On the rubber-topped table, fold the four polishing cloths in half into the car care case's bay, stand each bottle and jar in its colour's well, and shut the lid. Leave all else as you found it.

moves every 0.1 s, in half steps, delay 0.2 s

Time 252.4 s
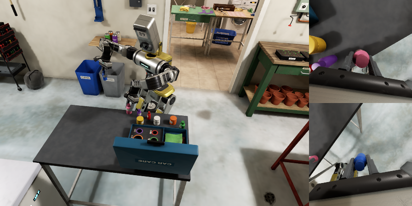C540 R404714581483597481426500567033e394677659 L459751522475594477432500573041e505660484

B503500514
B503500513
B503500512
B503500510
B502500509
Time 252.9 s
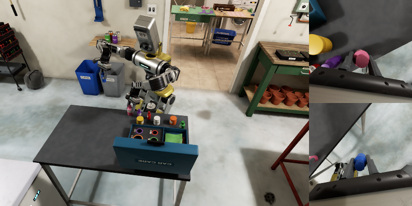C540 R404714574484597480422500563033e389677652 L462751518476594476428500569041e510660482

B501500507
B501500506
B501500504
hold
B500500501
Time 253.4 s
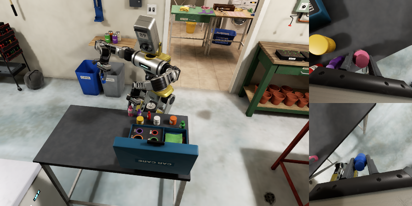C540 R404714570484597480421500561033e386677647 L464751516477594475426500567041e513660482

hold
B501500501
B501500502
B501500502
B500500503
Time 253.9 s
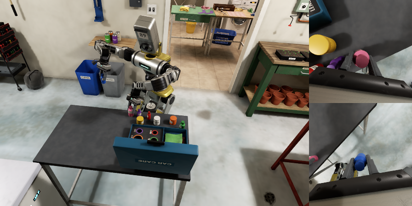C540 R404714570484597480420500560033e386677646 L464751516477594475426500567041e513660482

B501500503
B501500504
B501500505
B501500505
B501500506
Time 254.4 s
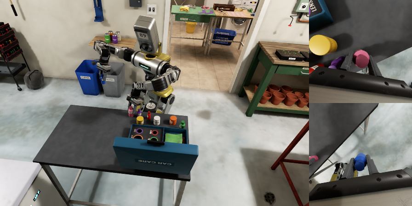C540 R404714568485597480420500559033e385677645 L464751515478594475425500566041e514660481

B501500506
B502500506
B502500507
B502500508
B502500508
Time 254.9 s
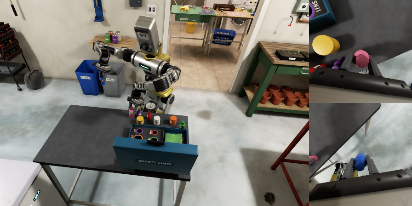C540 R404714565485597479418500558033e384677641 L466751513478594474424500565041e516660481

B502500507
B502500508
B502500509
B502500509
B502500509
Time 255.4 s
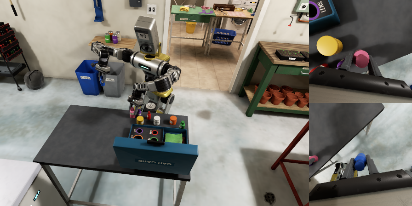C540 R404714562486597479417500555033e381677637 L467751511479594473422500562041e519660480

B502500509
B502500509
B502500509
B502500509
B502500509
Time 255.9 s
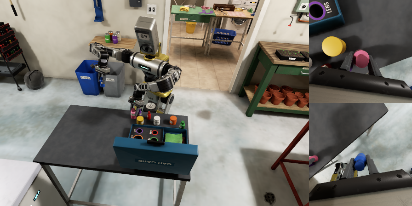C540 R405714557486597478415500552033e379677632 L469751509480594473420500559041e522660480

B502500509
B502500508
B502500508
B502500508
B502500508
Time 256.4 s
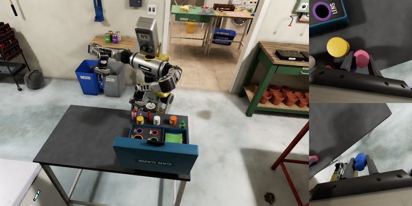C540 R405714553487597478413500549033e377677627 L471751507481594472418500557041e525660480

B502500508
B502500508
B502500507
B502500507
B501501507
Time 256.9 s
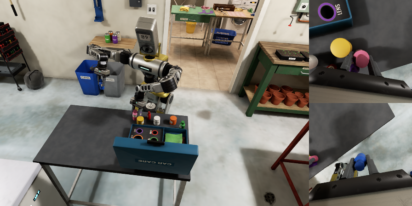C540 R406714549488597477412500547033e376677622 L473751505482594471416500554041e527660480

B501501506
B501500505
B501499505
B501500504
B501500504
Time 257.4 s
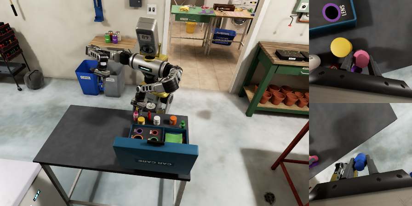C540 R406714546488597477411500545033e375677618 L475751504482594471415500552041e530660480

B501500503
B501500503
hold
B500500501
hold
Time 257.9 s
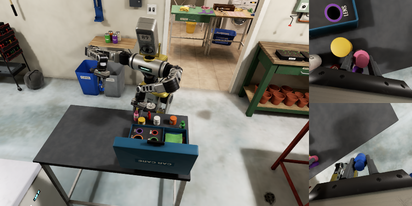C540 R406714545489597477410500544033e374677616 L476751503483594471414500551041e531660480

B500500501
B501500502
B501500505
B502500507
B502500510
B503500512
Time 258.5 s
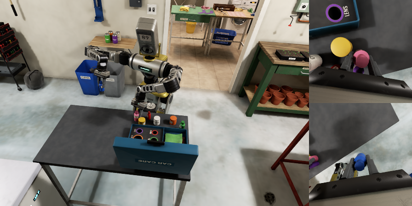C540 R407714544489597477410500543033e374677615 L476751503483594471414500551041e532660480

B503500514
B504500515
B504500516
B504500517
B504500517
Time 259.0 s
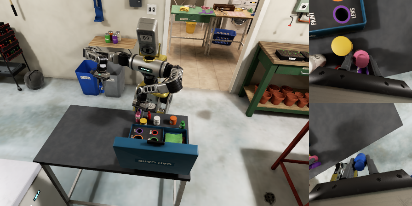C540 R408714538490597476408500539033e372677608 L479751501484594470412500547041e536660480

B504500516
B504500515
B503500514
B503500513
B502500511
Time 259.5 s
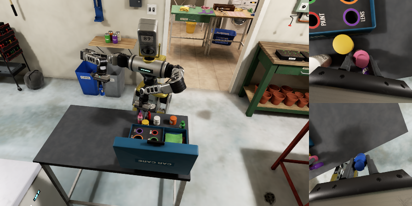C540 R410714531491597476406500533033e370677598 L484751497486594469409500541041e541660480

B502500509
B501500506
hold
B501500501
B501500502
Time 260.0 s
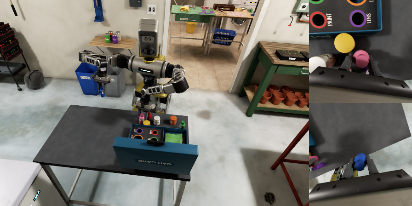C540 R412714526492597476404500529033e369677592 L487751496487594469407500538041e545660481

B501500505
B502500508
B503500510
B503500512
B503500514
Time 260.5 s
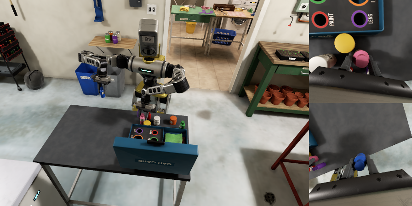C540 R412714524493597475404500528033e368677589 L488751496488594469407500536041e546660481

B503500515
B504501516
L501500490497500500506 B504501517
B504500517
B504500517
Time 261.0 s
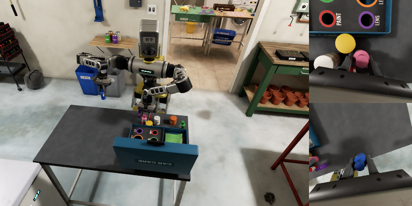C540 R415714518494597475403500523033e368677581 L491751494489595469405499531041e551660481

B504500516
B504500515
B503500513
B503500512
B502500510
